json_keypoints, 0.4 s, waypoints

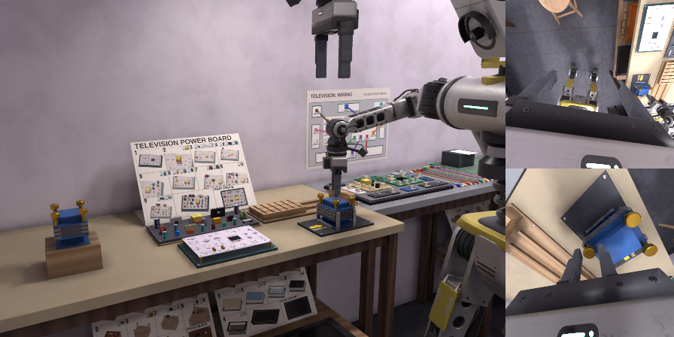R 222 -496 105, 0 0 -100, 19 98 0, 28. L 441 10 492, 0 0 -100, 0 -100 0, 110. Base. Camera 746 800 489, -18 -96 -22, -98 19 -2
{"right": {"points": [222.0, -495.7, 224.7, 217.3, -519.7, 104.7, 226.4, -472.1, 104.6]}, "left": {"points": [440.7, 9.7, 611.9, 440.6, -55.3, 491.9, 440.6, 74.7, 491.9]}, "base": [0.0, 0.0, 0.000]}

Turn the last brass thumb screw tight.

{"right": {"points": [221.5, -495.3, 224.6, 238.7, -512.8, 104.7, 204.4, -478.6, 104.6]}}
